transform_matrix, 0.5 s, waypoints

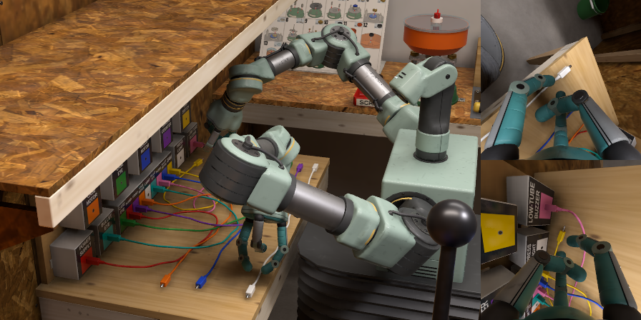R 593 -247 70, 50 -23 -84, -77 33 -55, 29, tips 0 28 102, 16 10 146, -17 10 146. L 322 242 43, 1 59 -81, 1 81 59, 29, tips 0 -28 102, 17 -10 146, -17 -10 146. Base. Camera -32 1433 846, 28 -86 -42, -95 -30 -1
right matrix: -0.402 -0.770 0.496 0.593 -0.916 0.331 -0.227 -0.247 0.011 -0.545 -0.838 0.070; gripper: 0.029; thumb: 0.000 0.028 0.102; index: 0.016 0.010 0.146; middle: -0.017 0.010 0.146
left matrix: -1.000 0.008 0.008 0.322 0.011 0.809 0.587 0.242 -0.001 0.588 -0.809 0.043; gripper: 0.029; thumb: 0.000 -0.028 0.102; index: 0.017 -0.010 0.146; middle: -0.017 -0.010 0.146
base: 0.000 0.000 0.000

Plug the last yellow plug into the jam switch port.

right matrix: -0.708 -0.570 0.416 0.623 -0.706 0.572 -0.418 -0.211 0.000 -0.590 -0.807 0.048; index: 0.017 0.010 0.146; middle: -0.018 0.010 0.146
left matrix: -1.000 0.008 0.007 0.323 0.011 0.809 0.588 0.243 -0.001 0.588 -0.809 0.043
